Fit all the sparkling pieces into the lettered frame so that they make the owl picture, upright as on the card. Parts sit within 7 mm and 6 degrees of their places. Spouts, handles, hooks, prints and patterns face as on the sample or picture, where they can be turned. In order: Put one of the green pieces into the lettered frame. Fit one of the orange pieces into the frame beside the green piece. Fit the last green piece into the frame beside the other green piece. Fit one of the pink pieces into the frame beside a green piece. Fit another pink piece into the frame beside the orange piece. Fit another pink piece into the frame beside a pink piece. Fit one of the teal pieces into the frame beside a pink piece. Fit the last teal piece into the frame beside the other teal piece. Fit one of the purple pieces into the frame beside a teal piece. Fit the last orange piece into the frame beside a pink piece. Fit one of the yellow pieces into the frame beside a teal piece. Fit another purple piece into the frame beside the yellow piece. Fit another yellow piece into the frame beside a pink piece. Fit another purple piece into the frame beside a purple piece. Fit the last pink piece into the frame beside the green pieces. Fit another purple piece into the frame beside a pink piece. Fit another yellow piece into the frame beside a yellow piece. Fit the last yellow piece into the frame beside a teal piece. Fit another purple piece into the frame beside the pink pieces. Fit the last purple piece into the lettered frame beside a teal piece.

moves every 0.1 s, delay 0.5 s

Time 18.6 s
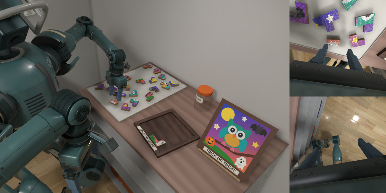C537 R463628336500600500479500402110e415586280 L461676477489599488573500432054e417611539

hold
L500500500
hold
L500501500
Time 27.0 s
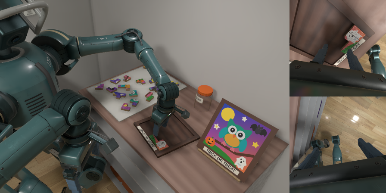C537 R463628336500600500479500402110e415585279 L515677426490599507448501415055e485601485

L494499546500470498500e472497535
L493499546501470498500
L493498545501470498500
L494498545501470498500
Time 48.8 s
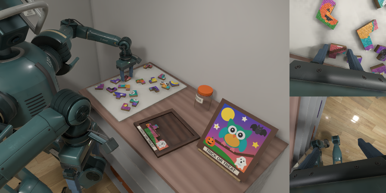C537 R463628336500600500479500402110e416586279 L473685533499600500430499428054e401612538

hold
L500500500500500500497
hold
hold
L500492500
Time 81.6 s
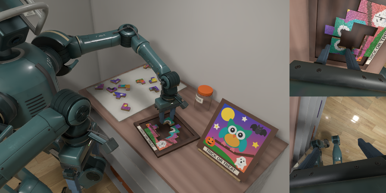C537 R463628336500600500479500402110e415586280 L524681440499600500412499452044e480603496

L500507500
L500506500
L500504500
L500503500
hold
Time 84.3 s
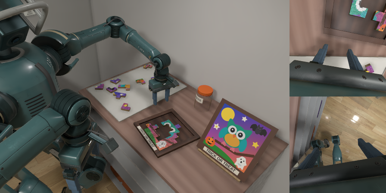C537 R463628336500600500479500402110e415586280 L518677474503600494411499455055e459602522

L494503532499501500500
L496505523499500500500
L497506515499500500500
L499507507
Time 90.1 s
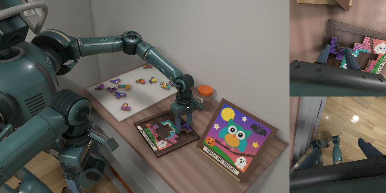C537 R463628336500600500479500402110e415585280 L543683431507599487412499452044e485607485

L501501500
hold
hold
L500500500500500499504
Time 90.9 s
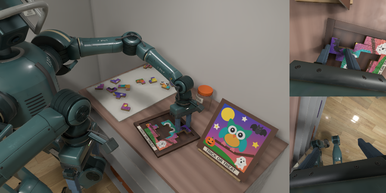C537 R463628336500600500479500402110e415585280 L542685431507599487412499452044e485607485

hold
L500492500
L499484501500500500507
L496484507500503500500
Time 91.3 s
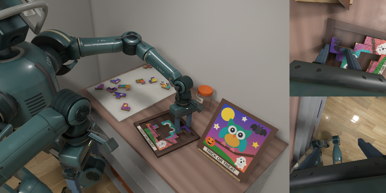C537 R463628336500600500479500402110e415585280 L542684431508599487412500452048e485607485

L492491516500508501500e495492514
L488494526501513501500
L483495535502517501500
L479496543502522500500
L475497550502525500500
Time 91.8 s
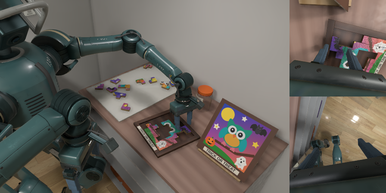C537 R463628336500600500479500402110e415585280 L542680432507599487412500453055e484605488

L473498554503527501500
L473499557503528501500
L472499558503529500500
L472499559503529500500
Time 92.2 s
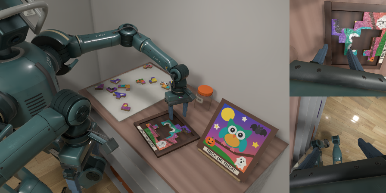C537 R463628336500600500479500402110e415585280 L534677447503599487402500478055e478602501

L472499558503529500500
L473500558503529499500
L473500559503529499500
L473499558503529499500
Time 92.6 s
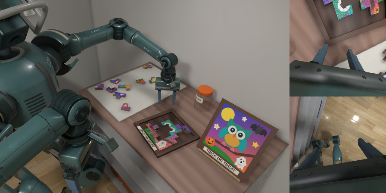C537 R463628336500600500479500402110e415585280 L522676472498600491402500520055e464602518

L474500555503528498500
L477501550502525498500
L481503542502521499500
L485504534502517499500
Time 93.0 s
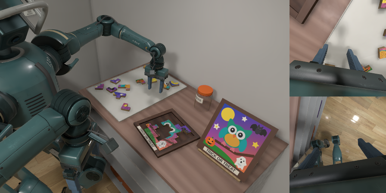C537 R463628336500600500479500402110e415585280 L510676498497600496420500560055e446604531

L489505523501512500500
L493506515500508500500
L497507507
L499508502
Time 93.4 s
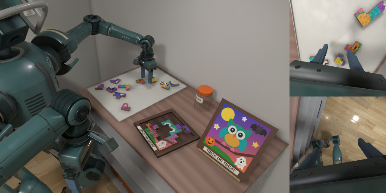C537 R463628336500600500479500402110e415585280 L499676519498600499448500585055e429606537

L500505500
hold
hold
L500506499
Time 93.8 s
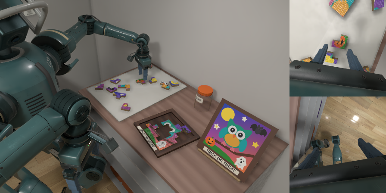C537 R463628336500600500479500402110e415585280 L496679527499600500459500591055e425607538

L500512499501500500500
L500513500
L500510500
L500506500
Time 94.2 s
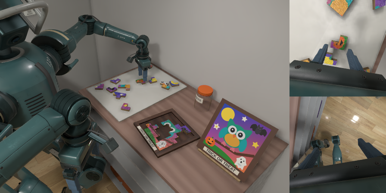C537 R463628336500600500479500402110e415585280 L496680527499600500459499591055e425607538

hold
hold
L500499500500500500487
hold
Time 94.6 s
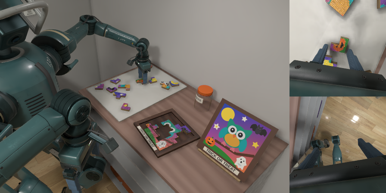C537 R463628336500600500479500402110e415585280 L496685527499600501459499591055e426607538

L500500500
hold
L500500500500500500497
hold
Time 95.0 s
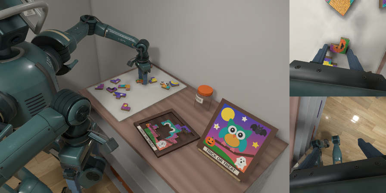C537 R463628336500600500479500402110e415585280 L496685527499600501459499591050e427607538

hold
L500492500
L500484499
L500485492500496500500
L500490484500491500500
L501493473500485500500
L501494463499480500500
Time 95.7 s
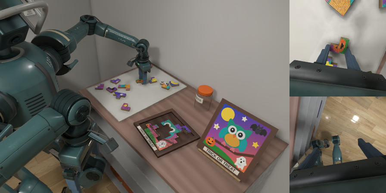C537 R463628336500600500479500402110e415585280 L496684527499600501459499591044e426607538

L501496454499475500500
L501497448500471500500
L502498442500468500500
L502499441499467500500
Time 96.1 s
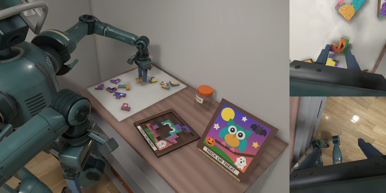C537 R463628336500600500479500402110e415585280 L496679520499600501447499585044e426606538

L502499439499466500500
L501499439499466500500e540497482
L501499440500466500500e541496478
L502498440500466500500e542497474
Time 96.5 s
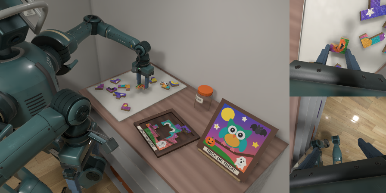C537 R463628336500600500479500402110e415585280 L497677498499600501417499556044e435606535

L501500444499468500500e539500470
L501501449499471500500e535499470
L501502457499475500500
L501503465500480500500
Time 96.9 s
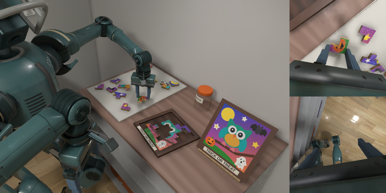C537 R463628336500600500479500402110e415585280 L498677471499600501400499509044e452605527

L501505475500486500500
L500506484500491500500
L500507493499495500500
L500508498
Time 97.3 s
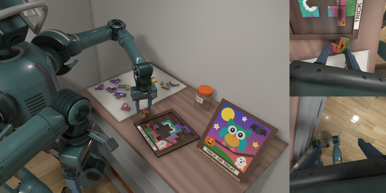C537 R463628336500600500479500402110e415585280 L498677448499600501406500466044e468605514

hold
L500502500
hold
hold
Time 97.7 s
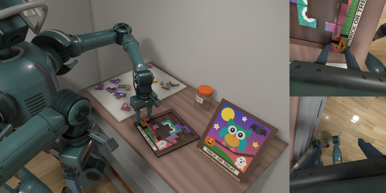C537 R463628336500600500479500402110e415585280 L498680440499600501412500452044e473607508

L500502501
L501503501501500500500
L501504500
L500504499
L501502499
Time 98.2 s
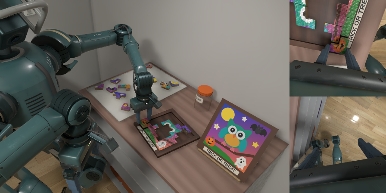C537 R463628336500600500479500402110e415585280 L498681440499600500413499452044e473607508

L502501499
L501502500
L500503500
L500505500
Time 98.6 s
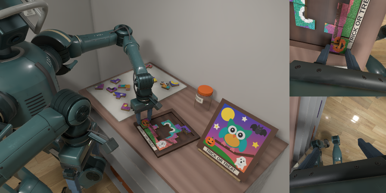C537 R463628336500600500479500402110e415585280 L499683440499600501413500452044e473608507

L500506500
hold
hold
L500501500500500500504
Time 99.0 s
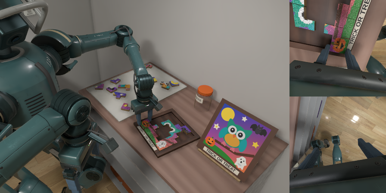C537 R463628336500600500479500402110e415585280 L499684440499600501413500452044e474608507

hold
hold
hold
L499491500
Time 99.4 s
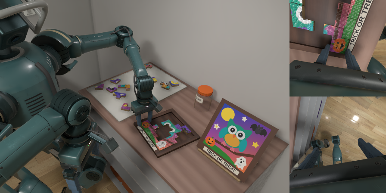C537 R463628336500600500479500402110e415585280 L499685440499600501413500452044e474609507

L500483501500500500507
L501485508
L502490516500501500500
L504493527
L506494537500501500500
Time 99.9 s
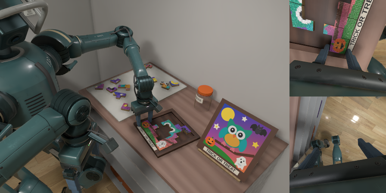C537 R463628336500600500479500402110e415585280 L499685440499600501413500452048e474608507

L507495546500502500500
L508496552500502500500e470496528
L509497557500502500500e469496527
L509498560500502500500e468498523
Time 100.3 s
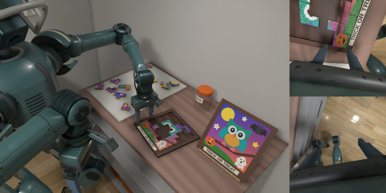C537 R463628336500600500479500402110e415585280 L499679445499600501412500452055e469606513

L509499560500502500500
L509498561500502500500
L509498561501502500500
L509499560501502500500
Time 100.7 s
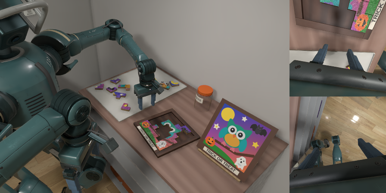C537 R463628336500600500479500402110e415585280 L503677466499600500411500455055e456605525

L509499556500502500500
L508500551500502500500
L507502544
L505503535501501500500
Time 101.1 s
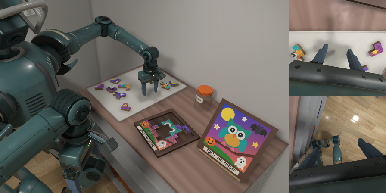C537 R463628336500600500479500402110e415585280 L507676493499600500410499457055e444605532

L504504525
L503506516500501499500
L502508507
L500508502
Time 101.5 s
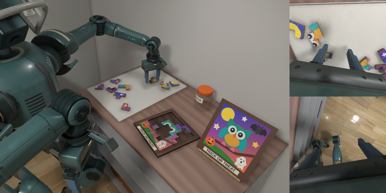C537 R463628336500600500479500402110e415585280 L510676517499600500409499460055e439606534

L500505500
hold
hold
L500506499501500501500
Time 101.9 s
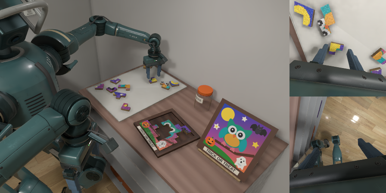C537 R463628336500600500479500402110e415585280 L512678527499600500408499461055e440606534

L499511499
L499512499
L499510500
L500506500
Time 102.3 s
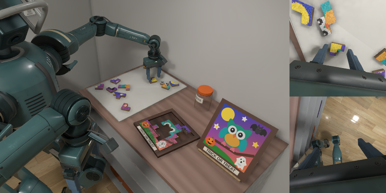C537 R463628336500600500479500402110e415585280 L512680527499600500408499461055e440606534

hold
hold
L500500500500500500487
hold
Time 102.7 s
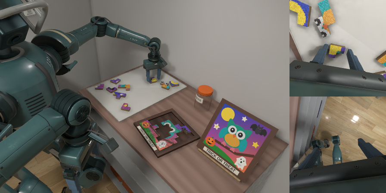C537 R463628336500600500479500402110e415585280 L511684527498600501408499461055e441607533

hold
L500500500500500500496
hold
hold
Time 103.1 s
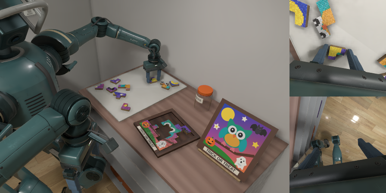C537 R463628336500600500479500402110e415585280 L511685527498600501408499461054e441607533

L500491500
L500484499
L501485493500496500500
L504490485500491500500
L506493475500485500500
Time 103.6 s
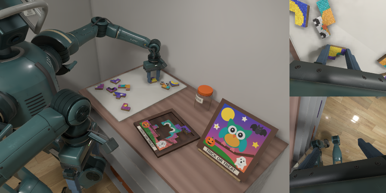C537 R463628336500600500479500402110e415585280 L511685527498600501408499461044e441607533

L508494467500480500500e513497495
L511496459500475500500e518496492
L512497452499471500500e522498490
L513498447499468500500e525499486
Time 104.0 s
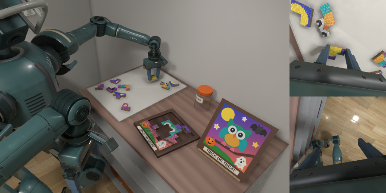C537 R463628336500600500479500402110e415585280 L512680523499600501411499455044e441606533

L513498446500467500500e528498483
L513499446500466500500e529498481
L514499445500466499500e530499477
L514499445500466500500e530499473
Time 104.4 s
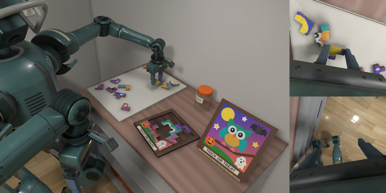C537 R463628336500600500479500402110e415585280 L517678506499600500433499426044e448605530

L513499446499466500500e530500471
L512500448499468500500e527500470
L512501453500470500500
L510502460500475500500
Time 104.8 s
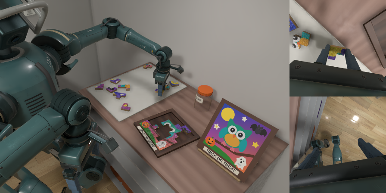C537 R463628336500600500479500402110e415585280 L523677482499600501478500403044e461605521

L508503469500480500500
L505505477500486500500
L503506486500491499500
L502507494
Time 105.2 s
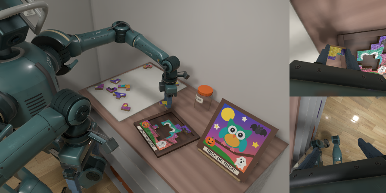C537 R463628336500600500479500402110e415585280 L528677459499600500526501403044e474605507

L501508498
hold
L500502500500500500500
hold
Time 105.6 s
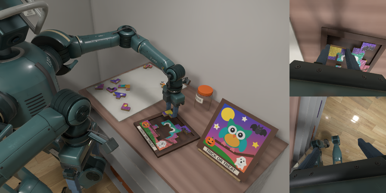C537 R463628336500600500479500402110e415585280 L531679449500600501547501412044e479606499

hold
L500501500500500501500
L499503500
L499505500
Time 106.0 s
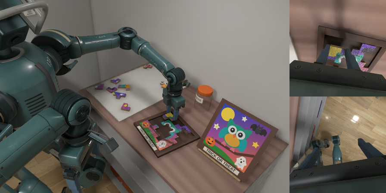C537 R463628336500600500479500402110e415585280 L531682448500600501548501412044e479607498

L500506500
L500506499
L499506498
L499505499
L500503500
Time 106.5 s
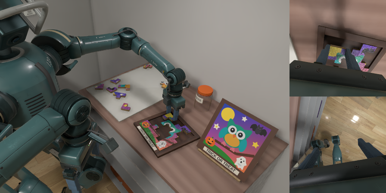C537 R463628336500600500479500402110e415585280 L531683448499600501548501412044e479608498

hold
hold
L500501500500500500510
L500501500500500500504
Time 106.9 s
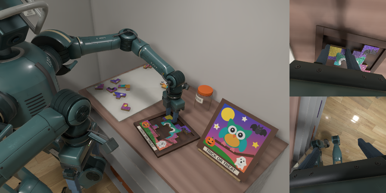C537 R463628336500600500479500402110e415585280 L531685448499600500548501412044e480609497

hold
hold
hold
hold
L500491500
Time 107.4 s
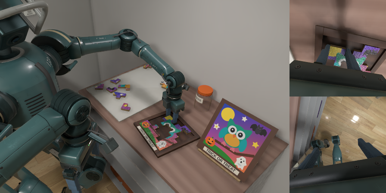C537 R463628336500600500479500402110e415585280 L531686448499600500548501412050e480609497

L499483501500499500507
L495484505
L489490511500498501500
L482494519500497501500
L476494525500496500500
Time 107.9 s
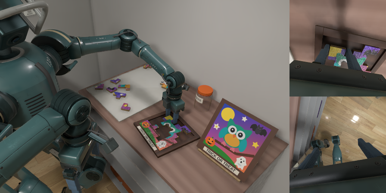C537 R463628336500600500479500402110e415585280 L531685448499600501548501412048e480609497

L469495531500494500500
L465497536500493500500
L462498539500493500500e462496538
L460499541500493500500
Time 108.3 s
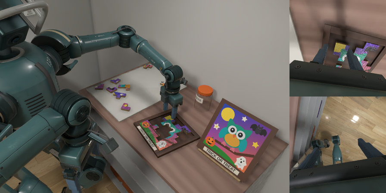C537 R463628336500600500479500402110e415585280 L526679452499600501551501414055e476606504

L460499541500493501500
L460499542500493501500
L460498542500493500500
L460499541500493500500
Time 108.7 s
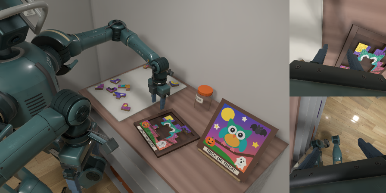C537 R463628336500600500479500402110e415584280 L511677468499600500559501419055e461604521

L459499542501493501500e440506515
L460499542501493501500e438509510
L460499542500492500500
L460499541500492500500
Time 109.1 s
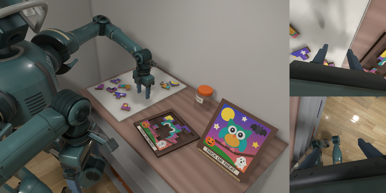C537 R463628336500600500479500402110e415584279 L493677486500600500567500426055e438605534

L462500539500493501500
L465501536500494501500e451503491
L471502530500495500500
L477503524501496500500
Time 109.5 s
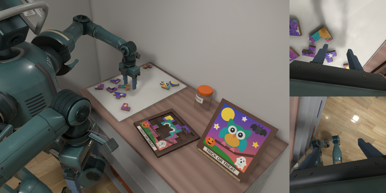C537 R463628336500600500479500402110e415585280 L475676504500600500575500434055e410608539

L483505518501497500500
L490506511500498500500
L495508505
L499508501
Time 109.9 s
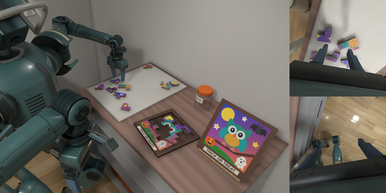C537 R463628336500600500479500402110e415585280 L460676520500600499581500442055e388609536

L500505500
hold
hold
L500505500e502503500
